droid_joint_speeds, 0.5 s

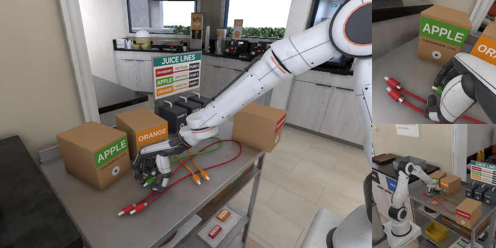R joints -9 20 117 -95 -22 120, 630 215 4, -7 38 -92, 98 18 0, 14, tips 24 41 155, 24 92 156, 8 61 105, -14 57 94, -30 55 85. Torso joints 466. Base. Camera 172 521 504, 62 -66 -44, -72 -69 2

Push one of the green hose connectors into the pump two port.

[0.07, -0.12, 0.04, -0.02, 0.00, 0.01, 0.90, 0.000, 0.000, 0.000, 0.000, 0.000, 0.000, 0.000, 0.000, 0.000, 0.000, 0.000, 0.000, 0.000, 0.000, 0.000, 0.000, 0.000, 0.000, 0.000]
